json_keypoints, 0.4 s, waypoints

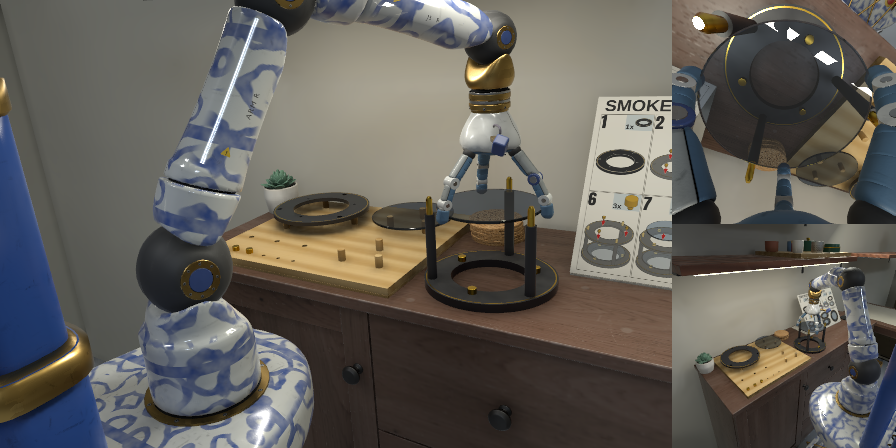R 485 -217 133, 0 1 -100, 0 100 1, 142, tips 0 -87 143, 76 44 143, -74 43 144. Base. Camera -363 -544 431, 76 56 -33, 57 -82 -9
{"arm": {"points": [485.0, -217.9, 253.1, 484.9, -298.1, 132.6, 485.1, -136.0, 133.7], "thumb": [0.0, -87.0, 143.3], "index": [76.5, 43.6, 142.6], "middle": [-74.2, 42.6, 144.0]}, "base": [0.0, 0.0, 0.000]}

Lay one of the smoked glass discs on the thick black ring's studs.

{"arm": {"points": [484.3, -217.2, 183.2, 484.3, -297.2, 62.7, 484.5, -135.6, 63.7], "thumb": [1.0, -64.0, 149.3], "index": [42.5, 23.6, 151.6], "middle": [-44.2, 27.6, 151.0]}, "base": [0.0, 0.1, 0.000]}
